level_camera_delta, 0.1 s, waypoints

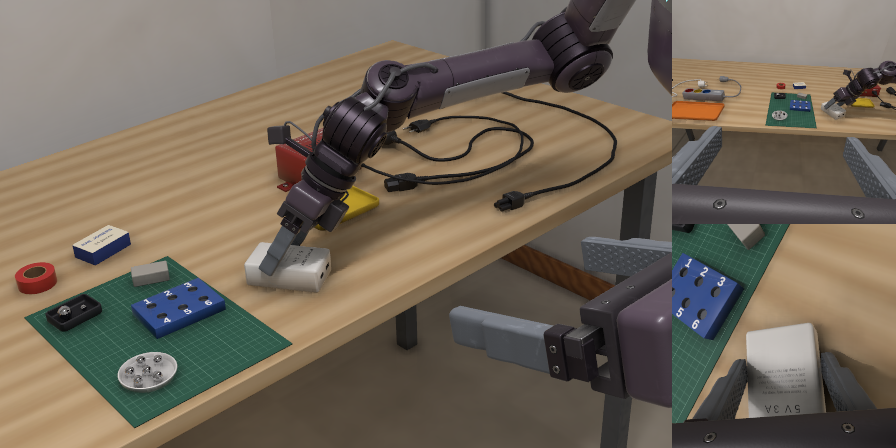R -120 644 1088, -54 84 -7, 28 25 93, 66. L 102 309 467, -63 27 73, 76 4 64, 110. Camera 1475, -3 48 88, 100 7 0

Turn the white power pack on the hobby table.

R506501492499526501491 L499500501500500500500
